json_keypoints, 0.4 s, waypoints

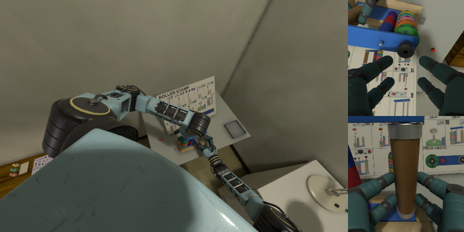R 435 85 71, 50 85 -14, 86 -50 0, 25, tips 19 -21 129, 19 20 130, -19 19 130, -19 -19 130. L 338 167 210, 11 31 -94, -94 34 0, 36, tips 19 26 131, 19 -26 131, -19 -26 131, -19 26 131. Base. Head 39 58. Camera 106 45 787, 41 34 -85, 63 -77 0
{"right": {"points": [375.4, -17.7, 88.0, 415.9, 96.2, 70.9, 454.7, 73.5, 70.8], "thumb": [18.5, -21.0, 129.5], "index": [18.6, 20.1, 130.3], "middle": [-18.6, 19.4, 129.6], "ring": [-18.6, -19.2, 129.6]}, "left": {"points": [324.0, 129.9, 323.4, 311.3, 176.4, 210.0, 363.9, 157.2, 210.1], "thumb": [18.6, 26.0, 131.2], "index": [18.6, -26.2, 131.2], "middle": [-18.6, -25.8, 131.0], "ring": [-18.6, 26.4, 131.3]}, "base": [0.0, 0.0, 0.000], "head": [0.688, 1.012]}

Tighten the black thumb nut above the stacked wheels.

{"right": {"points": [375.4, -17.8, 87.8, 422.5, 92.3, 71.1, 448.2, 77.3, 71.0], "thumb": [18.5, -2.4, 122.4], "index": [18.6, -10.8, 114.3], "middle": [-18.6, -9.2, 115.5], "ring": [-18.6, 8.8, 115.6]}, "left": {"points": [326.2, 128.0, 300.9, 307.9, 172.9, 187.6, 362.7, 159.8, 187.5], "thumb": [18.6, 26.5, 131.1], "index": [18.6, -26.5, 131.2], "middle": [-18.6, -25.8, 130.5], "ring": [-18.6, 25.6, 130.6]}, "base": [0.0, -0.3, 0.001], "head": [0.685, 1.012]}
